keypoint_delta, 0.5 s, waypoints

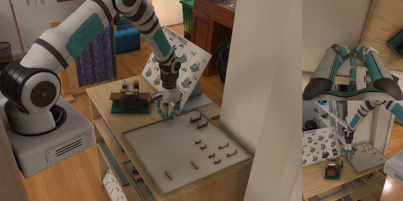R 71 795 1086, 0 100 0, 26 0 97, 21, tips 0 -17 147, 16 -5 147, 11 16 147, -11 16 147, -17 -6 147. Base. Camera 842, 0 55 83, 100 1 0

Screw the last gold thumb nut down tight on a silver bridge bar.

R450443543524500516478501483t500512494i480506488m489485490r511483489l519507489 B500500500
